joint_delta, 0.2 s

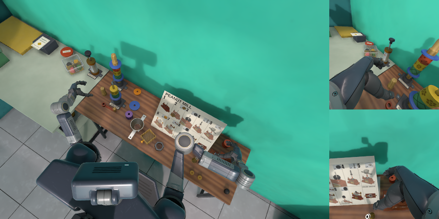R joints -11 93 82 99 -48 -111 -43, 499 -332 235, 13 60 -79, 94 -32 -9, 89, tips 15 -5 124, 24 99 126, 6 99 126, -10 40 66, -21 39 60. L joints 81 31 -20 105 45 -81 38, 420 543 182, 69 -33 -64, -43 -90 -1, 81, tips 15 1 124, 24 -95 126, 6 -95 126, -10 -40 66, -21 -39 59. Torso joints 528. Base. Camera 76 -104 1245, 41 14 -90, 50 -86 9

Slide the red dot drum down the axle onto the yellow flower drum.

R544517556398486579527499t500500500i500500500m500500500l499500500 L499503500501500498503500t501500500i500500500m500500500r500500500l500500500 T499 B500500500
